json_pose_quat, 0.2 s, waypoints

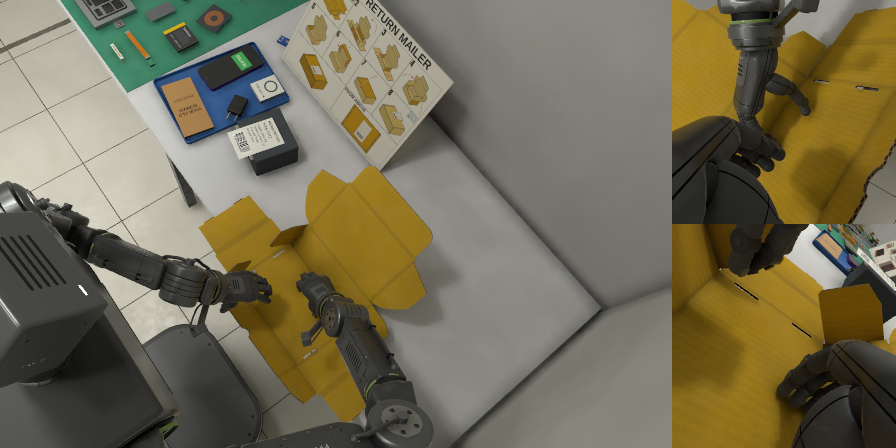R 429 -45 764, -4 1 -100, 18 98 0, 51, tips 12 8 104, 18 72 105, 3 71 104, -10 73 102, -23 75 92. L 306 17 829, -2 -5 -100, -93 36 0, 81, tips 13 7 104, 18 -86 105, 3 -86 106, -11 -87 102, -24 -85 87. Base. Camera 213 -224 1934, 30 23 -93, 79 -60 11
{"right": {"position": [0.429, -0.045, 0.764], "rotation": [0.020, -0.088, -0.996, -0.003], "gripper": 0.051, "thumb": [0.012, 0.008, 0.104], "index": [0.018, 0.072, 0.105], "middle": [0.003, 0.071, 0.104], "ring": [-0.010, 0.073, 0.102], "little": [-0.023, 0.075, 0.092]}, "left": {"position": [0.306, 0.017, 0.829], "rotation": [0.020, 0.564, -0.826, 0.015], "gripper": 0.081, "thumb": [0.013, 0.007, 0.104], "index": [0.018, -0.086, 0.105], "middle": [0.003, -0.086, 0.106], "ring": [-0.011, -0.087, 0.102], "little": [-0.024, -0.085, 0.087]}, "base": [0.000, 0.000, 0.000]}

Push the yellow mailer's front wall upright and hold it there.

{"right": {"position": [0.427, -0.046, 0.758], "rotation": [0.024, -0.088, -0.996, -0.001], "gripper": 0.052, "thumb": [0.013, 0.007, 0.104], "middle": [0.004, 0.072, 0.105]}, "left": {"position": [0.307, 0.017, 0.829], "rotation": [0.021, 0.567, -0.823, 0.015], "thumb": [0.013, 0.008, 0.104], "index": [0.017, -0.086, 0.106], "little": [-0.024, -0.086, 0.087]}}
